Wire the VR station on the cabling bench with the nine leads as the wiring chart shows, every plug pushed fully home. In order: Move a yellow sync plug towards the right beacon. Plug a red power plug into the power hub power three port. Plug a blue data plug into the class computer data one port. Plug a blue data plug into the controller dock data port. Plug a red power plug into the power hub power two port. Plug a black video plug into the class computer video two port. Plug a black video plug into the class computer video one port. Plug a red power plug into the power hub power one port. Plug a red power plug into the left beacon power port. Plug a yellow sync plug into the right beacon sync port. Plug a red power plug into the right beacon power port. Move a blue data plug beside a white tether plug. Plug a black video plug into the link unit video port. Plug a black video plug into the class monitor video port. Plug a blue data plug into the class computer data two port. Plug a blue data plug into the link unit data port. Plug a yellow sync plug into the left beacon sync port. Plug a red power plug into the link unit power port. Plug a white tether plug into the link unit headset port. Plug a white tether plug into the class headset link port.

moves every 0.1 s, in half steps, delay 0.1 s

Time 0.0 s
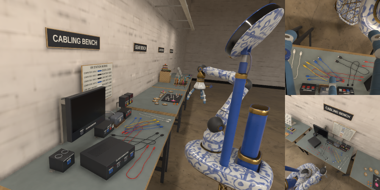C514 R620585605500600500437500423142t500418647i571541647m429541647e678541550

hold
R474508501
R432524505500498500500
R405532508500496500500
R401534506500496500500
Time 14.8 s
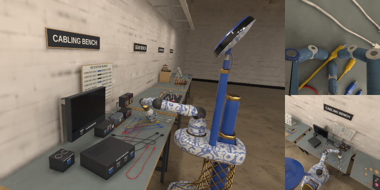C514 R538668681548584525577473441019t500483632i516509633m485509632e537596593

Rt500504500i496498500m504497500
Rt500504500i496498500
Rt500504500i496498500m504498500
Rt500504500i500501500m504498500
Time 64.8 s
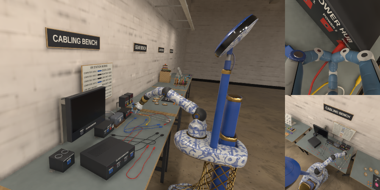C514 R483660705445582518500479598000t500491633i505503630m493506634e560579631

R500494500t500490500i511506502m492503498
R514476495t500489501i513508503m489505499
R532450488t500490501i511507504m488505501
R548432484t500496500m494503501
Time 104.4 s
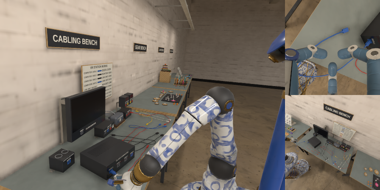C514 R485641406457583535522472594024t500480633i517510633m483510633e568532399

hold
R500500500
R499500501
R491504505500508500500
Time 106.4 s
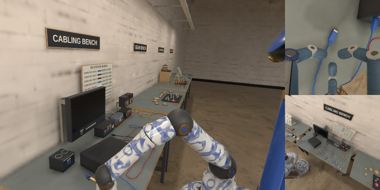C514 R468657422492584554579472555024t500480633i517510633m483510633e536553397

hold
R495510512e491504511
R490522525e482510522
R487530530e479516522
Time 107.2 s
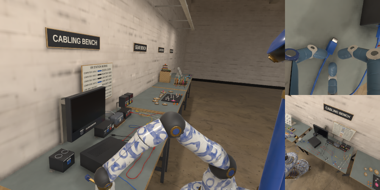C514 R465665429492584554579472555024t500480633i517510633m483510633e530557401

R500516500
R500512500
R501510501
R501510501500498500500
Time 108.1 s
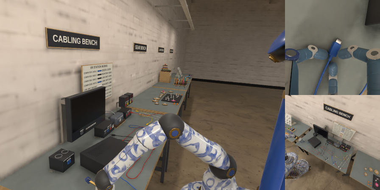C514 R465668429491584553579474555023t500481632i517510633m484511632e529559401

R503502503i496498500
R503502503t500504500i496498500m504496500
Rt500504500i496497500m504497500
Rt500504500i496497500m504497500
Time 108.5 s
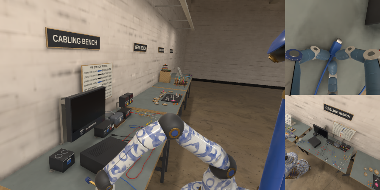C514 R465668429491584553579473555013t500486633i513507633m488508633e529559401

Rt500504500i496497500m504497500
Rt500504500i495498500m504497500
R500500500t500505500i499500500m505497500
R500496500t500501499i498499498m502499498
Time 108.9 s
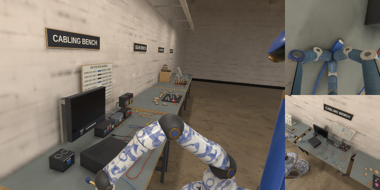C514 R465668429491584554579473555006t500490633i510505634m491506634e529559401

R501488501t500504497i494497496m505496495
R501478501t500505496i492496496m507495494
R500472500t500504497i495497498m505496496
R500474500t500505497m506495496
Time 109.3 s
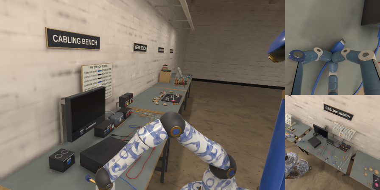C514 R465665429491584554579473555001t500491633i506503631m492506633e530557401

R500476500i496498498
R500486500
Rm506495495
hold
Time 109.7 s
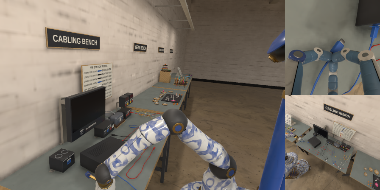C514 R465661429491584554579473555001t500491633i506503631m493506634e532555402

hold
R497474503500496500500t500509494i492495494m511492491
R493448507501492499500t500510493i490494492m513491489
R481432517503484500500t500511492m514491488
R463426531503474500500i489494491m514490487e523472520
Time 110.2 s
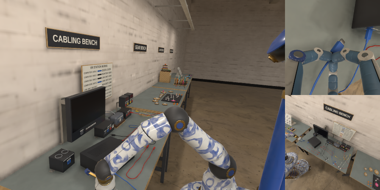C514 R465655430490584554577472557000t500491633i505503631m493506634e534552404

R447438545504470499500t500512491i488494490m515490486
R436456555506470500500i488493490
R429474561504470502500i487493489m516489485
R427488563504470502500t500513490i487492488m517489484
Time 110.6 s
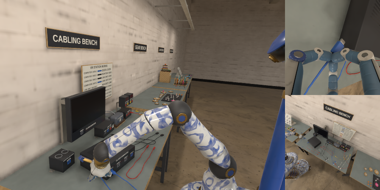C514 R451641440477582553561470573000t500491633i505503631m493506634e535549412

R426498561504470502500i486492488m517488484
R424502562504470504500t500514489i485492487m518488483
R424510562504468504500i485491486m519488482
R427518563504468504500t500515488i484491485m519487481e468540545
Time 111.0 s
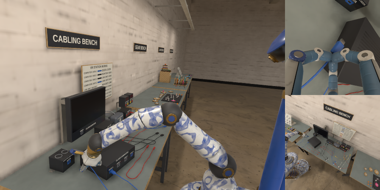C514 R436641452467581549546468583000t500491633i505503631m493506634e530554419

R432538559504468504500m520487481e466548544
R441554551504470504500t500516487i483490484m520487480
R454562541503472503500m521486479
R464560532501476504500t500517486i482490483m521486478
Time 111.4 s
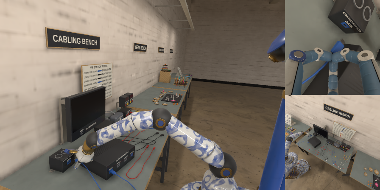C514 R421648464455579543527466590000t500491633i505503631m493506634e523565429

R475548523501486504500i481489482m522486477
R484534515500494503500
R493520507t500518484i480489480m523485475
Rt500517486i481489482m522485477
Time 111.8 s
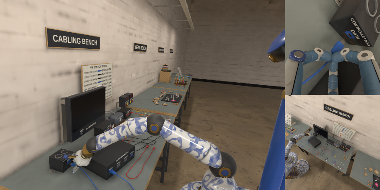C514 R415658469450578538517466592000t500491633i505503631m493506634e519574436

hold
hold
R496502517t500518485
R493504531
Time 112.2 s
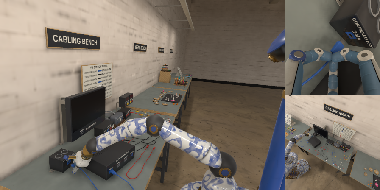C514 R414659470449577538517466593000t500491633i505503631m493506634e518575437

R490504528
R490502522t500520482i479488477m525485472
R493502517t500522480i477487473m527484468
Rt500523479i476487472m528483467
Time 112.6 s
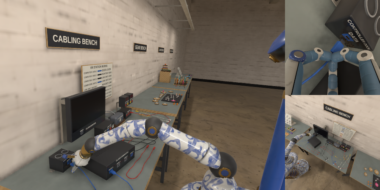C514 R412660473450577538518466592000t500491634i505502632m493505634e517578438

R501502513m528483466
Rt500524478i475486471m528483465
R502502514i475486470m529482464
R506502519500492500500
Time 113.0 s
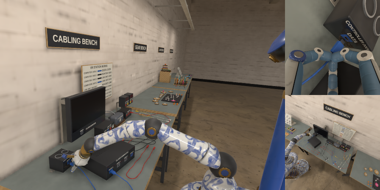C514 R412660473450577539519466592000t500491634i505502632m493505635e517579438

R509502525501490501500
R506502527500490500500
R503504527
R500504527
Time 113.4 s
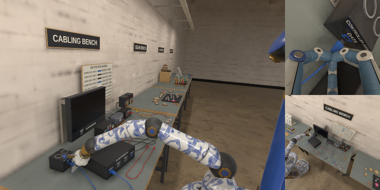C514 R412659473449577539517465592000t500491634i505502632m493504635e517578438

hold
hold
hold
R511504530500488500500
R515504535499484501500
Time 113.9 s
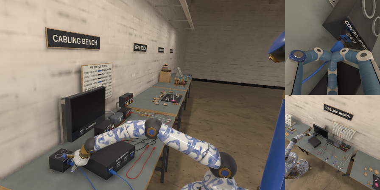C514 R411659473449577539518465592000t500491634i505502632m493504635e517579438

R512506535t500526476i474486468m529483462
R508506536
hold
hold
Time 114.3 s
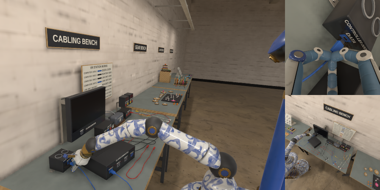C514 R411659474448576538516465592000t500490635i505501633m493503636e518578439

hold
hold
hold
R507506532497488497500
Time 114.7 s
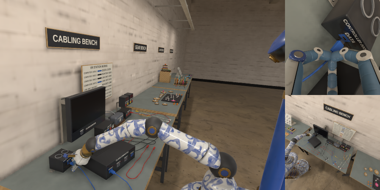C514 R411659475448576538516465592000t500490635i505501633m493503636e518578439

R504506534496486496500
R500506535
R498504534
R497504532
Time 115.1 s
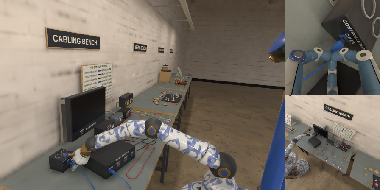C514 R410660476448577537514465593000t500490635i505501633m493503636e517580442

R495504531
R495504531
hold
hold
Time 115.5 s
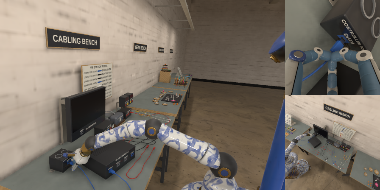C514 R410660476449578536513465593000t500490635i505501632m493503636e517581442

R504504526
R514504522
R522504521
R526502520
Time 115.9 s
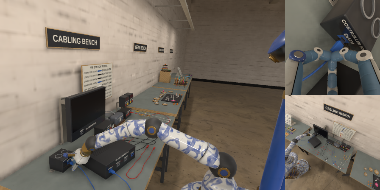C514 R411660476448577536513465593000t500490635i505501633m494503636e518579442

hold
R517502522t500527475i472487467m529483461
Re507492510
hold
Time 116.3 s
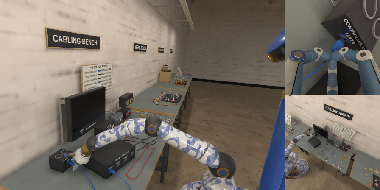C514 R411660476448578535511465593000t500490635i506501633m495503636e518578443

hold
hold
R520502520
R523500520
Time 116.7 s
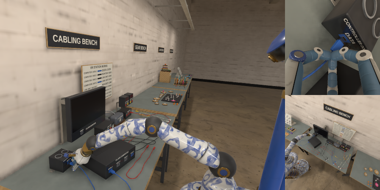C514 R411660476448578535511465593000t500490636i506500633m495503637e518578442

R527498516497502500500
R530494513497508500500t500528474i471487465m528483459
hold
R518496517
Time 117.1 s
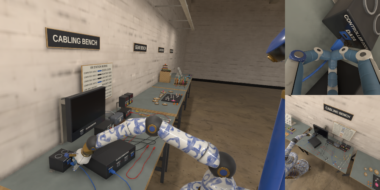C514 R413660475449578536514466593000t500490636i507500634m496503637e519577441

R516496518
hold
hold
R520494514499500501500
R523492511498500504500
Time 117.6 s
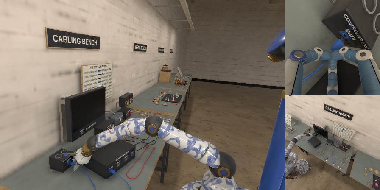C514 R413660475449578536514466593000t500490636i507500634m496503637e519577441

R521492511
R515494514
hold
hold
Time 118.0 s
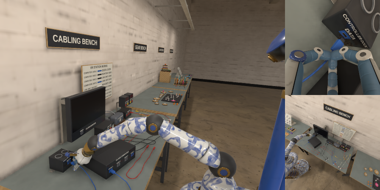C514 R413659475448577536515467593000t500490636i507500634m496503637e519575440

R508496515501498501500
R502496514501496501500
R496496517
R492498518
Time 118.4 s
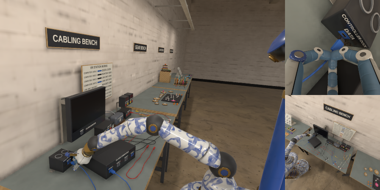C514 R413659475447577536516467593000t500490636i507500634m495503637e519576440

R493500517
R495500515
hold
hold
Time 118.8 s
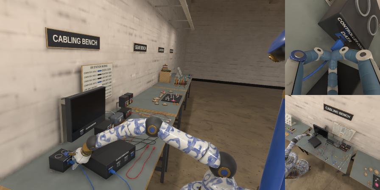C514 R411658476447577537516467593000t500490636i507500633m495503637e518578441

R510500508
R518500505
R525500504
R528500504
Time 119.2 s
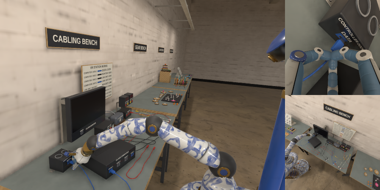C514 R411658476446576536515467593000t500491636i507501634m495504637e519576441

hold
R512500511
hold
hold
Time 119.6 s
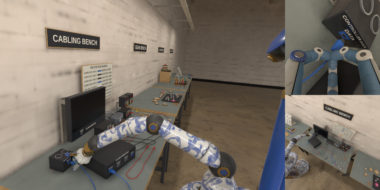C514 R413659475447577536514467593000t500491636i507500634m495503637e519575440

R506502513497500503500
R502504514
R496504517
R493504517
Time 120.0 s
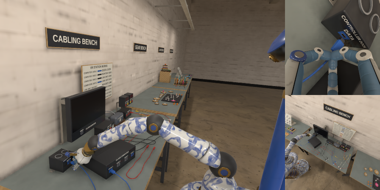C514 R413658475447577536515468593000t500491636i507500634m495503637e519576441

R491504516
R494502514
R497502511
hold
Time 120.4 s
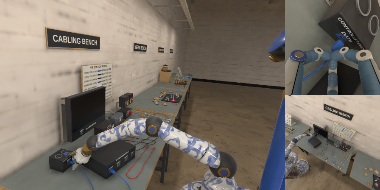C514 R411659476447577536516468593000t500491636i507501633m495503637e518578442

hold
R508502506
R517502504
R524502503
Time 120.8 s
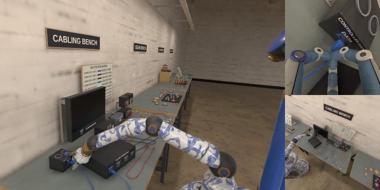C514 R411659476446576535515468593000t500491636i507501634m495504637e519577441

R527502503
R519502507
R512500511
R509500510
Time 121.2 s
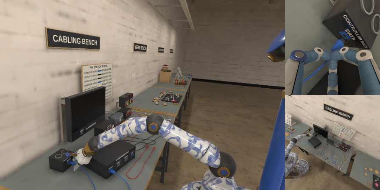C514 R413659475446577535515468593000t500491636i507501634m495504637e519575441

hold
hold
R505500512500498503500
R499502514
R495502515
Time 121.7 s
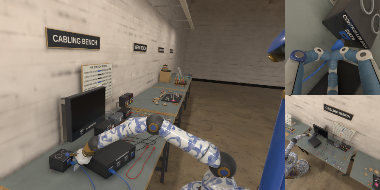C514 R413659475446576535515468593000t500491636i507501634m495504637e519575441

R491502516500496500500
R492502515
R494500514
hold
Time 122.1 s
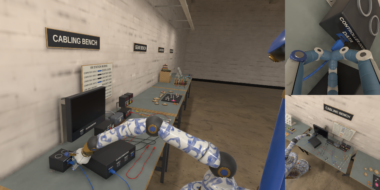C514 R411659476446576536515467593000t500491636i507501634m495504637e518578442

hold
R507502507
R517502504
R523502501
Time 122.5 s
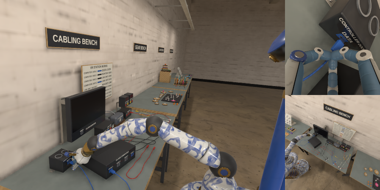C514 R411659476445576535515467593000t500491636i507501634m495504637e519577442

R525500501
R518500505
R509500510
hold
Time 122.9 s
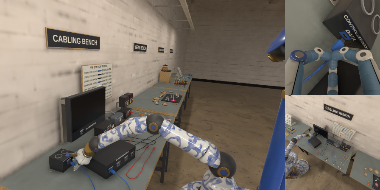C514 R413659475445576535514467593000t500491636i507501634m495504637e520574441

hold
R504500513
R499500514
R495500515
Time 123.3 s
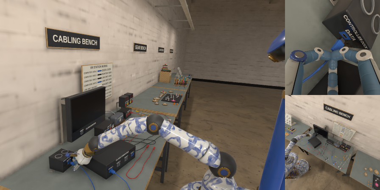C514 R413659475445576535515467593000t500491636i507501634m495504637e519575441

R491500516
R492500515
R494500514
R497502511
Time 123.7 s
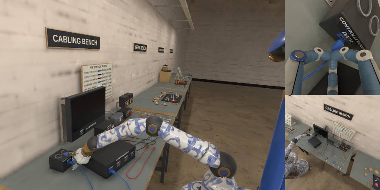C514 R411659476446576536516467593000t500491636i507501633m495504637e518578442

hold
hold
R507502507e504492499
R515502505
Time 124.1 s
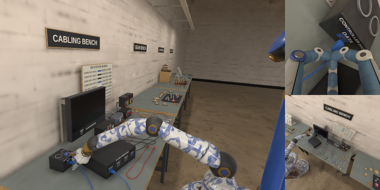C514 R411659476445576535515467593000t500491636i507501634m495504637e518578442

R523502501
R524500503
hold
R511500509
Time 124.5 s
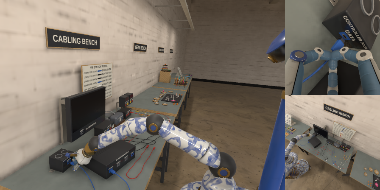C514 R413659475445576535514467594000t500491636i507501634m495504637e519575440

R509500510
hold
hold
R505500512
R501500513500498500500
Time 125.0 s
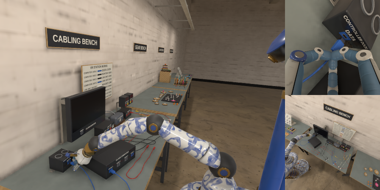C514 R413659475445576535514467593000t500491636i507501634m495504637e519575440

R496500514
R492500515
R492500515
R494500514
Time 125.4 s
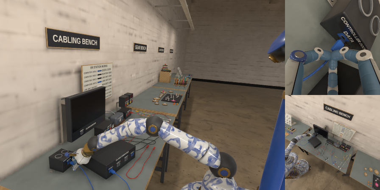C514 R411659476445576535515467593000t500491636i507501634m495504637e519577441

hold
hold
R507500507
R517500504
